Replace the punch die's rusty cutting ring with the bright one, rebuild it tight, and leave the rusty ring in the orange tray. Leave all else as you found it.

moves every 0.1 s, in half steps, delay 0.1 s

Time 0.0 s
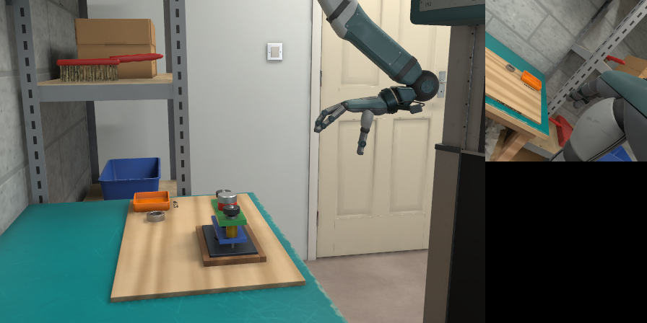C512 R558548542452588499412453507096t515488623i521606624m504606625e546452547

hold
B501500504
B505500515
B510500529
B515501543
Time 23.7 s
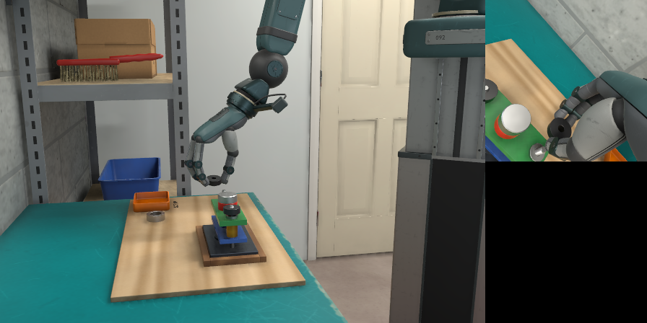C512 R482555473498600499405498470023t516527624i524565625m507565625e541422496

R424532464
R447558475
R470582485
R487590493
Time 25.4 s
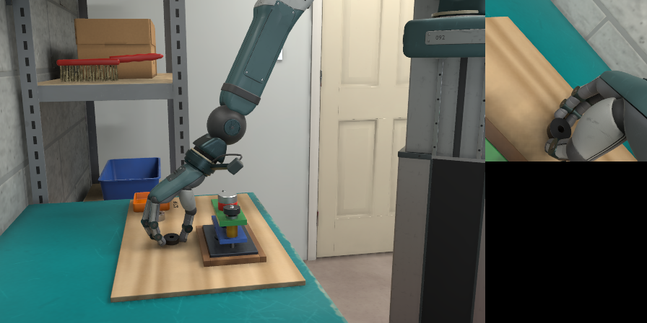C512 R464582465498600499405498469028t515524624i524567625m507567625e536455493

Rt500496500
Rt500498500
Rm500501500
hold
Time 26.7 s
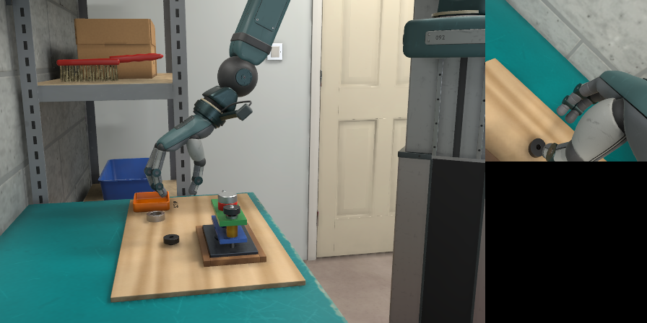C512 R471555462496599488402493479040t515519624i524574625m507575625e541426491

R591500462458530498500
R587504463459526497500
R563520471470518497500
R539536482481510496500
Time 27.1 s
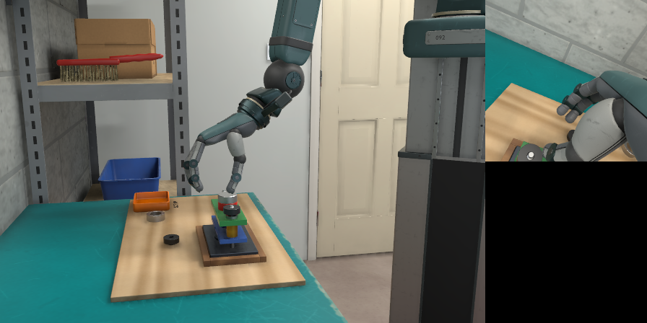C512 R490554453492591461400492502040t515519624i524574625m507575625e543426486

R518544490490504499500
R505542494
R501526499500500500500
hold
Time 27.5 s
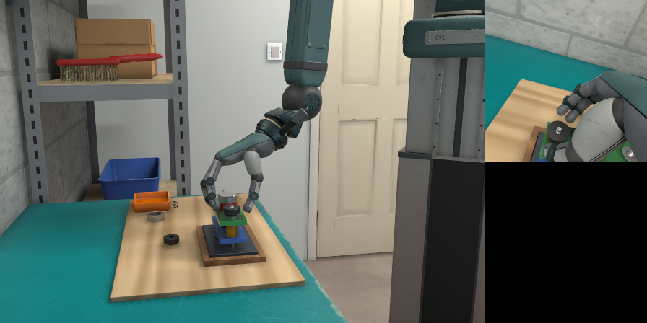C512 R493563451491589455400493506040t515519624i524574625m507575625e542434484

hold
Rt500505500i500495500m500495500
hold
Ri500495500m500498500
R503500500t500504500i500495500m500501500
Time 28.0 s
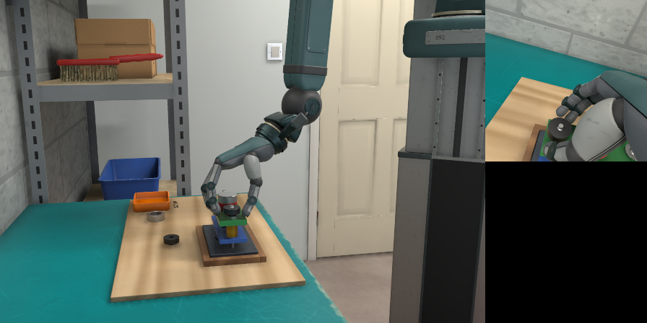C512 R493563451491589455400493506033t515523624i524570625m507572626e542433484

Ri500495500
Rt500504500i500495500
Rt500499500i499500500m500498499
Rt501511497i499495498m499493498
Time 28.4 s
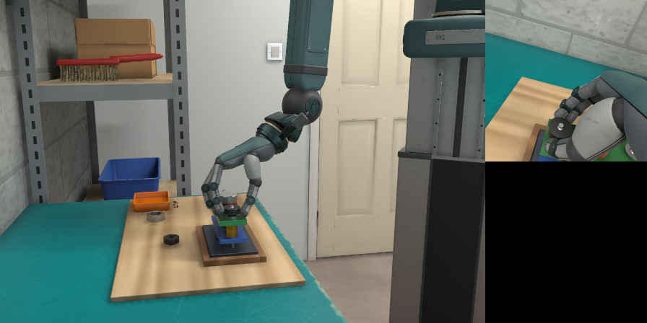C512 R493563451491589455400493506029t515526624i524566626m507574626e542433484

Rt502523492i498489496m499487496
Rt503533487i498483494m499484494
Rt503532487i498482494
Rt504533486i497481493m500489495
R497498500510492501500m500489496
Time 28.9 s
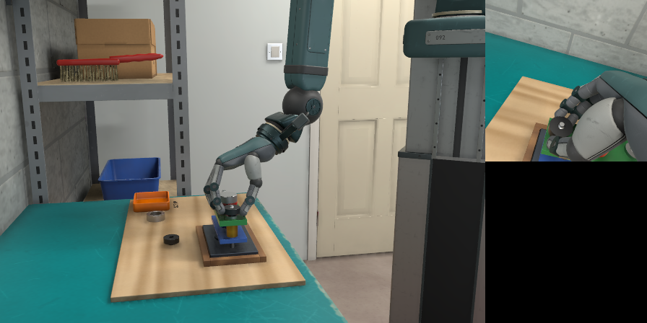C512 R494563451491589455400493506021t515529623i524566625m506566623e542434483

R497498497518482501500
R496498496523478502500
R496498496523478502500
R498498496523478502500
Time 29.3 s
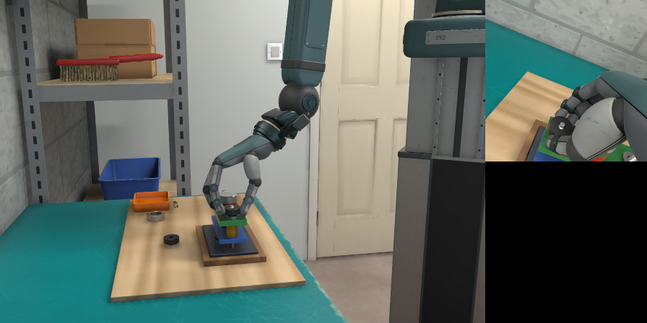C512 R493563451495594467401492492021t518529624i523566625m506565623e543431483

R498498496521478504500
R500498494520476505500t499533485m500491496
R500498494520476505500
R500498494519476507500t496533485
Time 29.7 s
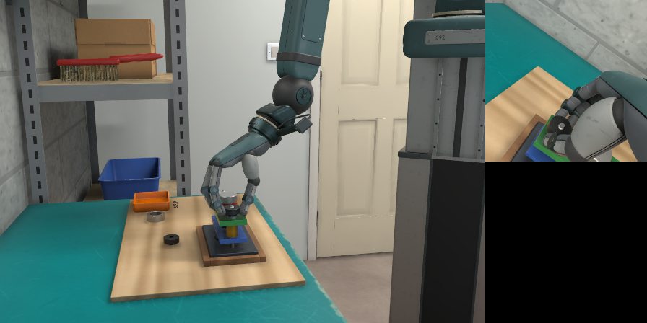C512 R493563451497598480403492477021t521529624i523566625m506564623e543430483

R501498493519476507500
R501498493519476507500
R501498493519474509500t493532486
R501498496517474511500
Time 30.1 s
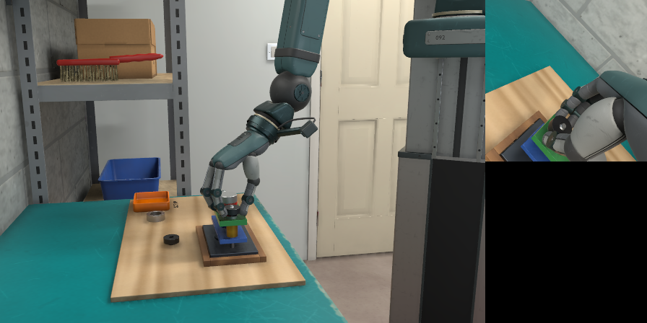C512 R493563451494600495410492457020t522530623i523566625m506565623e544429482

R501498496517476511500t491531486
R501500496517476511500
R501500496516476512500
R501500496516476512500t489531486i499481494
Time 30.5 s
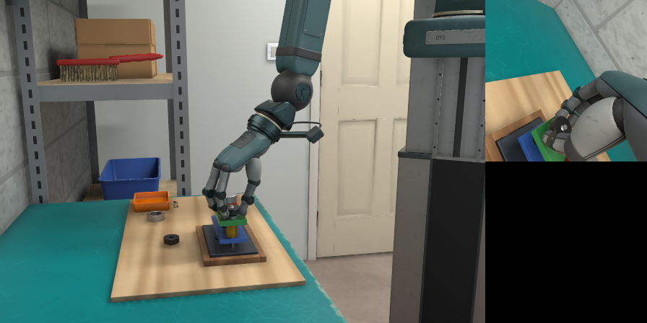C512 R493563451486599505420492440020t523531623i522566625m506565623e545429481

R501500496515476514500
R501500496509484508500t488531486
hold
Rt496530487i497485495m499486494
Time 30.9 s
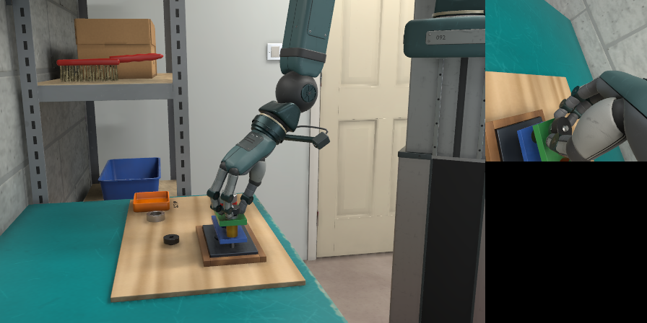C512 R494563450479597511429493430020t513530623i525563625m507568624e545429480

hold
Rt502524491i498491497m499488496
R493498504t501508498i499497499m500496499
R493498504500502500500t501499500i500501500m501501500
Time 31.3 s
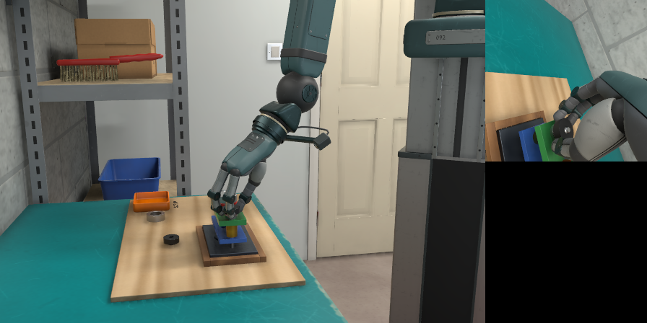C512 R494563450478597511429493429020t509530623i524562624m506568624e545429479

R492498506493514490500t501497500i500503500m501503500
R490496502485526481500t500497500i500504500m500505500
R490496482480532478500m500503500
R489498468477534481500m500499500
